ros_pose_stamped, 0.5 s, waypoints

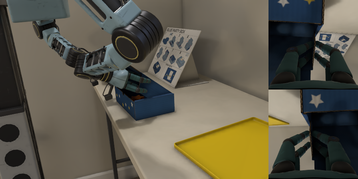R 346 -51 127, 90 0 -44, 2 100 3, 3, tips 18 -15 130, 19 4 130, -19 7 130, -19 -13 132. L 346 170 127, 90 1 -44, -3 100 -3, 0, tips 19 10 131, 19 -5 129, -19 -8 130, -19 6 130. Base. Camera 14 -870 389, 32 90 -30, 93 -36 -9
right_pose: {position: {x: 0.3456, y: -0.0506, z: 0.1271}, orientation: {x: 0.017, y: 0.848, z: 0.009, w: 0.530}}
right_gripper: {position: 0.0032}
right_thumb: {thumb_x: 0.0184, thumb_y: -0.0153, thumb_z: 0.1303}
right_index: {index_x: 0.0186, index_y: 0.0040, index_z: 0.1295}
right_middle: {middle_x: -0.0186, middle_y: 0.0067, middle_z: 0.1300}
right_ring: {ring_x: -0.0186, ring_y: -0.0126, ring_z: 0.1315}
left_pose: {position: {x: 0.3455, y: 0.1696, z: 0.1270}, orientation: {x: -0.022, y: 0.847, z: -0.006, w: 0.531}}
left_gripper: {position: 0.0000}
left_thumb: {thumb_x: 0.0189, thumb_y: 0.0095, thumb_z: 0.1306}
left_index: {index_x: 0.0186, index_y: -0.0049, index_z: 0.1292}
left_middle: {middle_x: -0.0186, middle_y: -0.0082, middle_z: 0.1302}
left_ring: {ring_x: -0.0186, ring_y: 0.0064, ring_z: 0.1304}
base: {forward: 0.0000, left: 0.0000, turn_left: 0.000}

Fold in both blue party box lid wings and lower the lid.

right_pose: {position: {x: 0.2964, y: -0.0529, z: 0.1471}, orientation: {x: 0.014, y: 0.848, z: 0.007, w: 0.529}}
right_gripper: {position: 0.0213}
right_thumb: {thumb_x: 0.0184, thumb_y: -0.0185, thumb_z: 0.1314}
right_index: {index_x: 0.0186, index_y: 0.0188, index_z: 0.1309}
right_middle: {middle_x: -0.0186, middle_y: 0.0179, middle_z: 0.1303}
right_ring: {ring_x: -0.0186, ring_y: -0.0193, ring_z: 0.1313}
left_pose: {position: {x: 0.3454, y: 0.1698, z: 0.1257}, orientation: {x: -0.021, y: 0.848, z: -0.004, w: 0.529}}
left_gripper: {position: 0.0004}
left_thumb: {thumb_x: 0.0187, thumb_y: 0.0023, thumb_z: 0.1277}
left_index: {index_x: 0.0186, index_y: 0.0052, index_z: 0.1242}
left_middle: {middle_x: -0.0186, middle_y: -0.0002, middle_z: 0.1269}
left_ring: {ring_x: -0.0186, ring_y: -0.0063, ring_z: 0.1250}
base: {forward: 0.0003, left: -0.0003, turn_left: 0.000}
